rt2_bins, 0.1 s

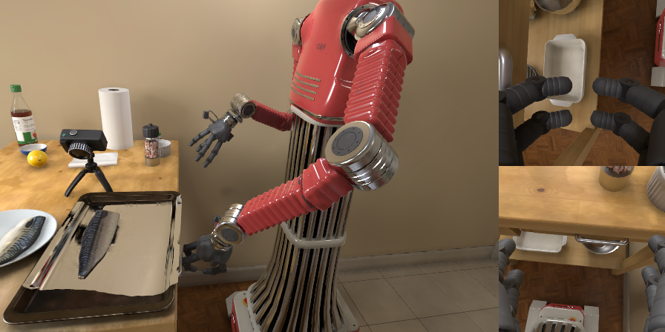R 428 -111 200, 67 7 -74, 12 -99 1, 126, tips 18 -74 147, 18 74 147, -18 74 147, -18 -74 147. L 444 250 -2, 33 -41 -85, -94 -4 -35, 17, tips 18 17 131, 18 -17 131, -18 -17 131, -18 17 131. Camera 483 948 610, -21 -90 -39, -98 20 7

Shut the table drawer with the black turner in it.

0 128 128 128 128 128 128 0 128 128 128 128 128 128 128 128 128 128 128 128 130 128 127 128 128 128 220 128 128 128 128 128 128 128 128 128 128 128 128
